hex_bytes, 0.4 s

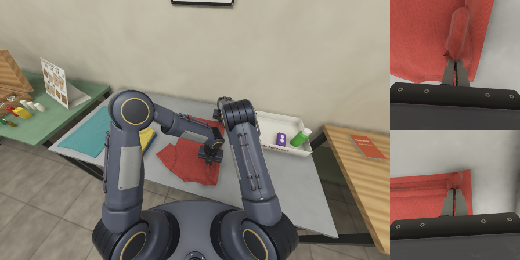R 178 660 624, 8 96 28, 97 0 -25, 2. L 73 639 306, -1 100 0, 97 0 -25, 4. Base. Head 0 50. Camera 709, 0 77 64, 100 0 0

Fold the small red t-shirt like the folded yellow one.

7D47678A8800800800FCB8046F3945800800800FFF800800800800800
